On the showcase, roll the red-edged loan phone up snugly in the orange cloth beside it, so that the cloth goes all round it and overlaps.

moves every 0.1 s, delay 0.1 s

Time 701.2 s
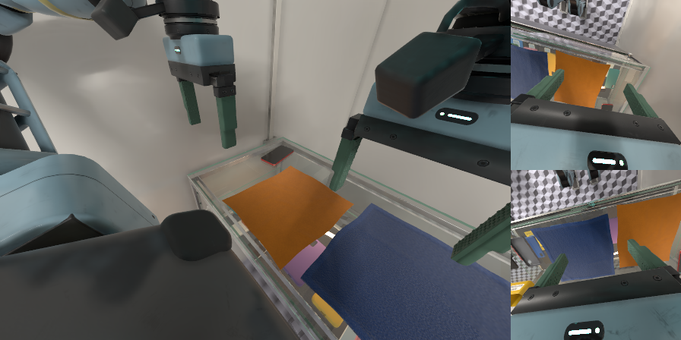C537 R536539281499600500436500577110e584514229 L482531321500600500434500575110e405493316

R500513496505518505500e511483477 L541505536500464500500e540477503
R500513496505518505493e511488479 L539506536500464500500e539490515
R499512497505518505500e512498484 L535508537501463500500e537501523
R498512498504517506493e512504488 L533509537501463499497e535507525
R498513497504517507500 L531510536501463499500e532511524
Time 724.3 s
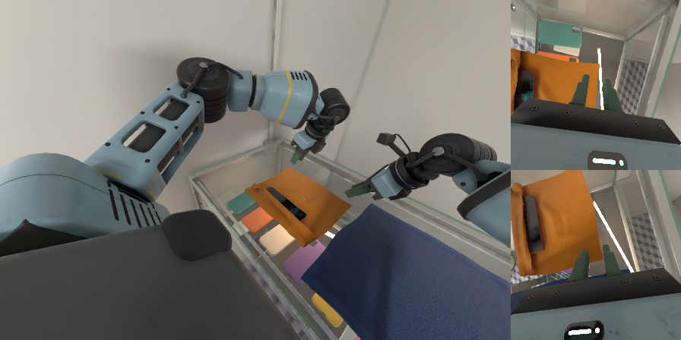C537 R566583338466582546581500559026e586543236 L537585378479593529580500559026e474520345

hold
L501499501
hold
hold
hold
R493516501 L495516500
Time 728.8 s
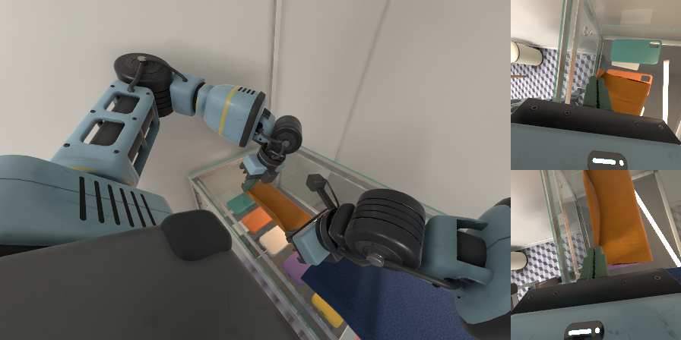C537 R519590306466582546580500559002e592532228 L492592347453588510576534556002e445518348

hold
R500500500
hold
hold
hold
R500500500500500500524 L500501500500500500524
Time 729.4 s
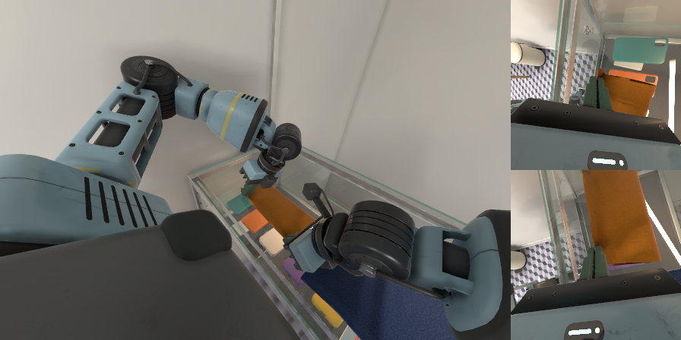C537 R518593306466582546580500559002e592534229 L492595347452587509575536555002e446519348

hold
hold
L500504501
hold
hold
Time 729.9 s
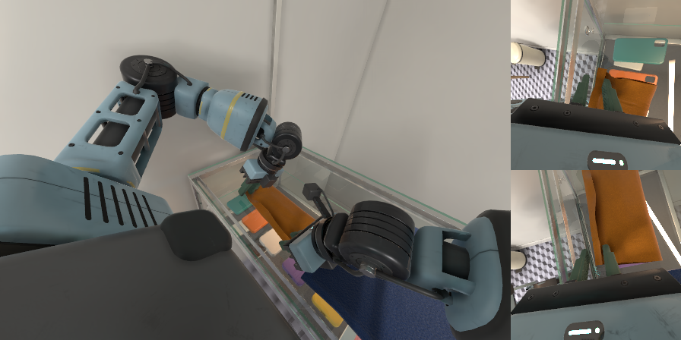C537 R518593306466582546580500559026e592534229 L492594347452587509575536555025e446519349

R502491499 L501495500500500499503
R504476496 L503478497
R510468490 L509472494499499495519
R517471483 L517481491498499489500
R524478478 L524493489497498485524e493502500
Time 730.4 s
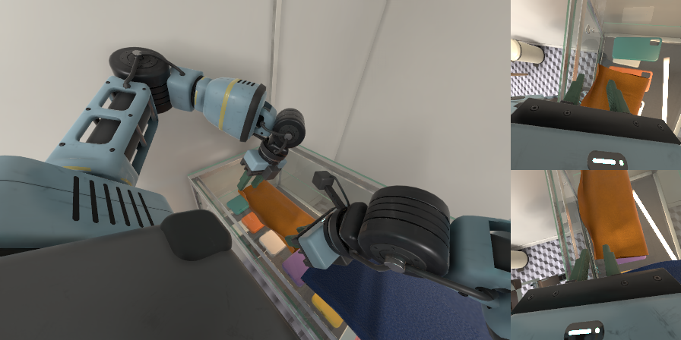C537 R521583303466582546580500559026e594530225 L495586345457590508577532556046e445515347

R528482477 L528499488497498484500e496504501
R530484475 L529501488498498484523e497503501
R530485474 L529500488498498484500e497503501
R530485474e516496462 L529499488497498484523
R531486475e514496461 L529499488497498483500
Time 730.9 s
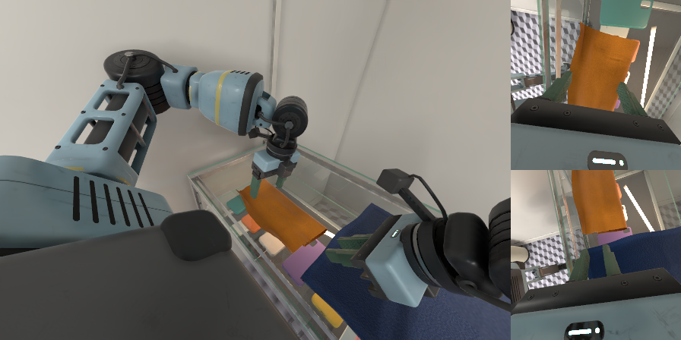C537 R537573289466582546580500560026e605526207 L510585338485599502581511558090e442516347

R523489481e510500471 L522499491498498487500
R511495491e504502488 L511500495499499494500
Re501500497
hold
hold
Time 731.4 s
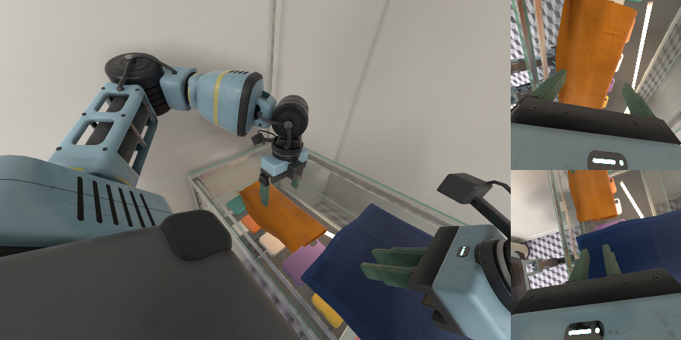C537 R545569282466582546580500560026e609525195 L517585335500600500581500559102e442517347

hold
hold
R500500500
L499501500
hold
hold
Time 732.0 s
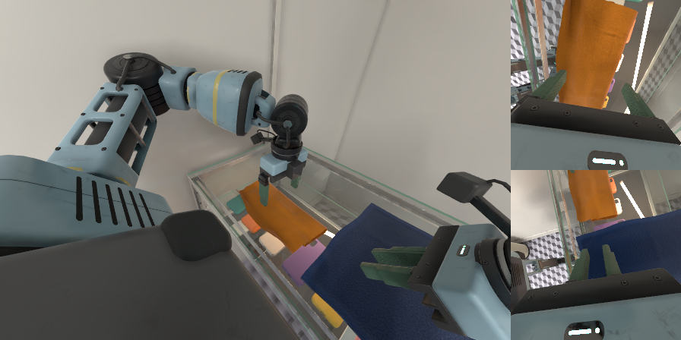C537 R545569282466582546580500560026e609525195 L517584335500600500581500559102e442517347

hold
L500516500
L500530501
L500530501
L501520500
L500510499
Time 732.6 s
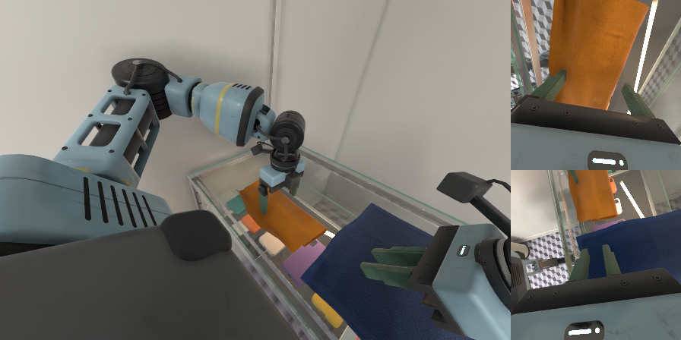C537 R545569282466582546580500560026e609525195 L517594335500600500581500559102e443520348

L500503500
L500501500500500500460
L500501500500500500460
L500501500500500499460
L500501501500500499460
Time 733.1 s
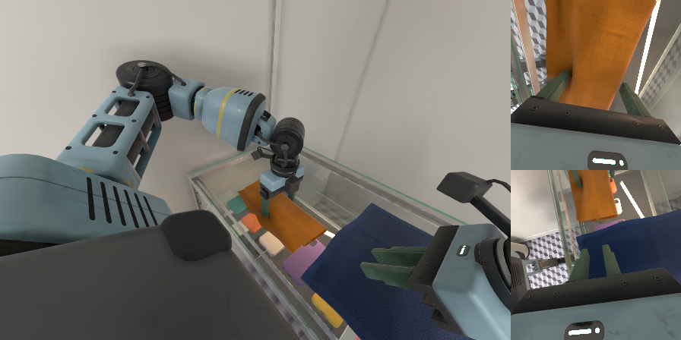C537 R545569282466582546580500560026e609525195 L517596335499600499581501559086e444520349

L500501501501500500490
L500501500501500500490
L500501500500500500490
hold
hold
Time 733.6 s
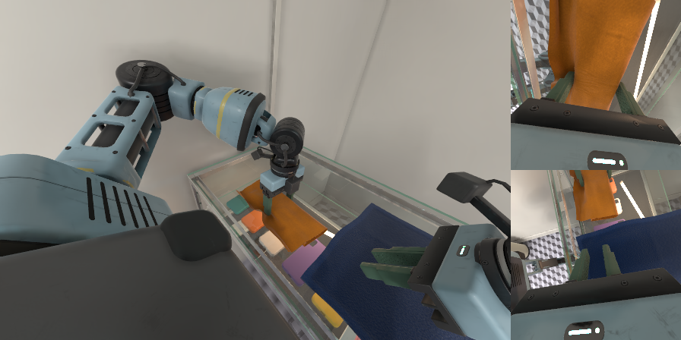C537 R545569282466582546580500560026e609525195 L517596335500600499581501559075e444520349

hold
hold
L504488504
L510475508e503493498
L518471513
L523475516
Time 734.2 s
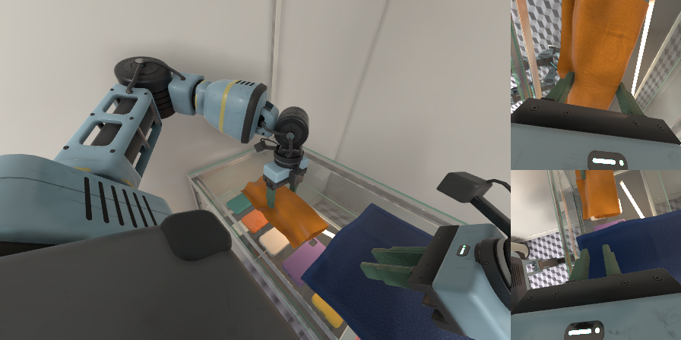C537 R545569282466582546580500560026e609525195 L520590338500600499581500559075e445519348

L527479519
L527484520
L524495518
L518507513e516505501
L505517504e505511504
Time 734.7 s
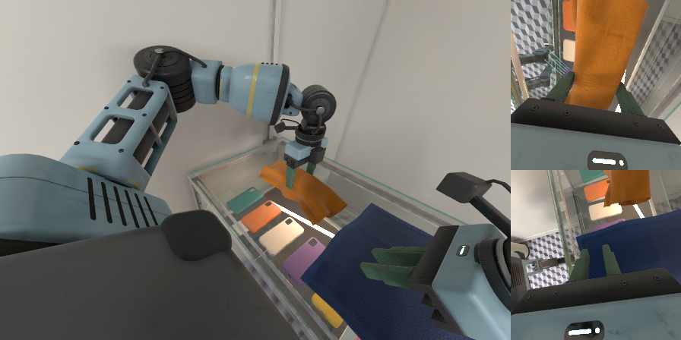C537 R545569283466582546580500560026e609525195 L534583347499600499581501559075e456515347

L492522495
L483521488
L480516485
L479511484
L478509484500500500500
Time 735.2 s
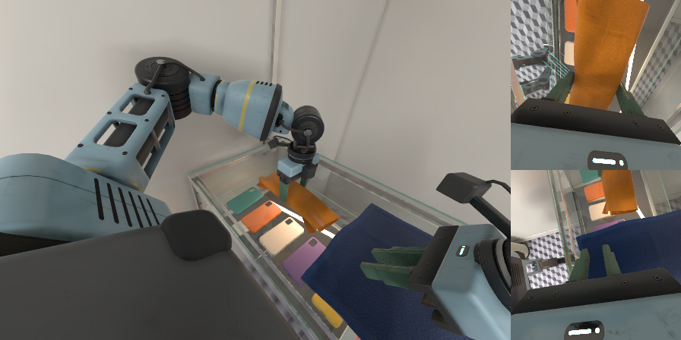C537 R545569283466582546580500560026e609525195 L528593343500600500581500559075e454519348

L482507486
L486506490
L492504495
hold
L500501500
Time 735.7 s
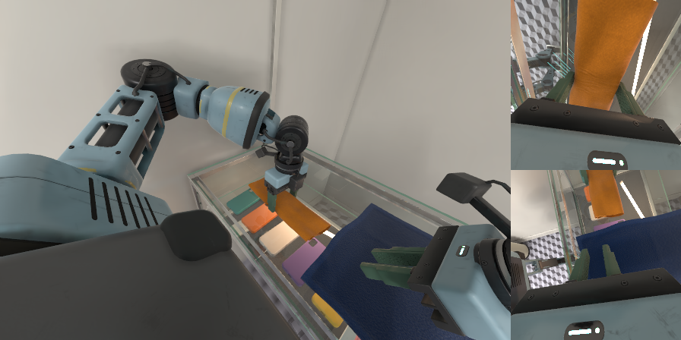C537 R545569283466582546580500560026e609525195 L520596338500600500580500559075e446520349

hold
hold
L500501500500500500517
hold
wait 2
L500497500
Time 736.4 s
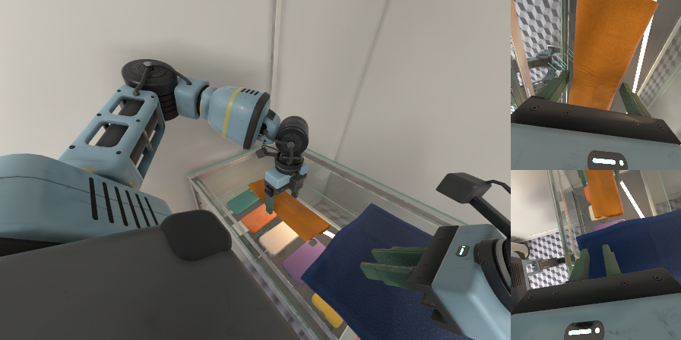C537 R545569283466582546580500560026e609525195 L520596337500600499580501559092e447520349

L500480500e496495498
L500461500e493490496
L500452500e493485494
L499451499e494483493
L500452499e496484493
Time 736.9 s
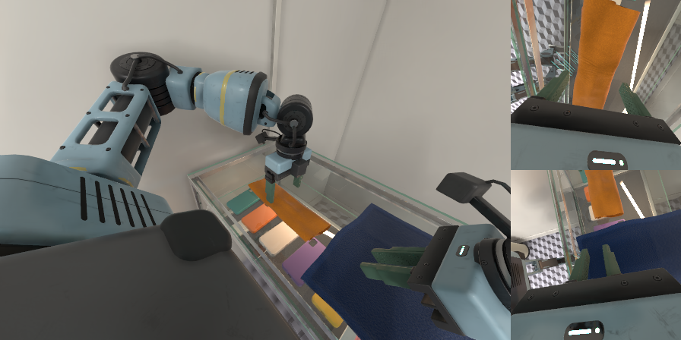C537 R545569283466582546580500560026e609525195 L520582338500600500580500559092e444516347

L500456500
L500473500
L500491500
hold
hold
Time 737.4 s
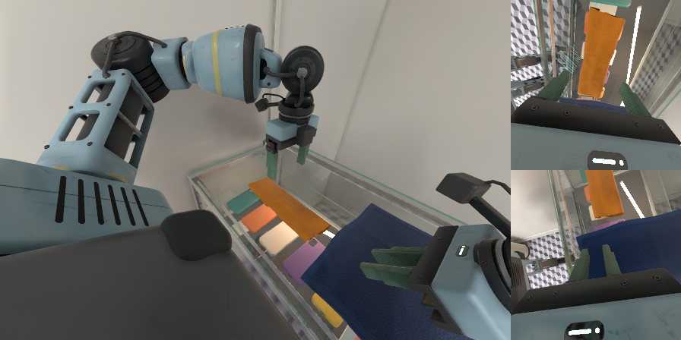C537 R545569283466582546580500560026e609525195 L520565338500600500580500559092e443510344

L500500500
hold
hold
hold
hold
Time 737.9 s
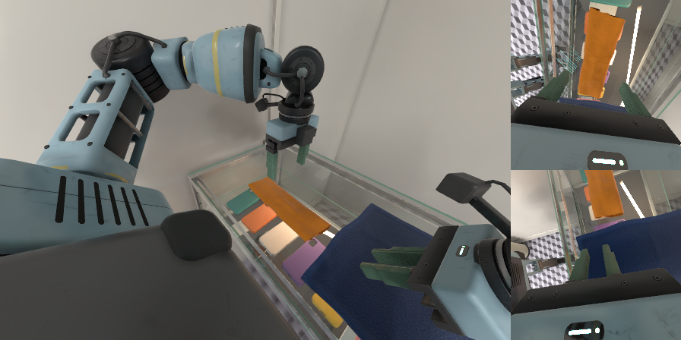C537 R545569283466582546580500560026e609525195 L520565338500600500580500559092e443510344

hold
hold
hold
hold
hold
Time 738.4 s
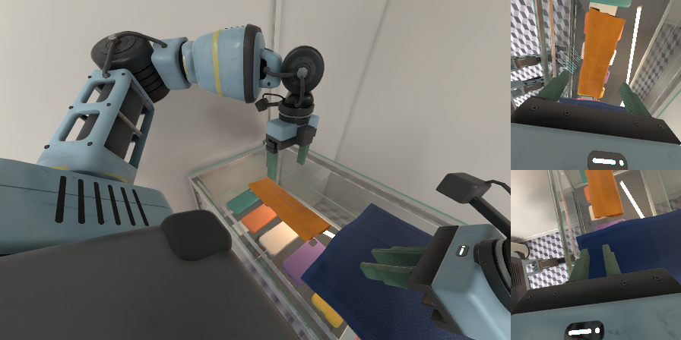C537 R545569283466582546580500560026e609525195 L520565338500600500580500559092e443510344

done
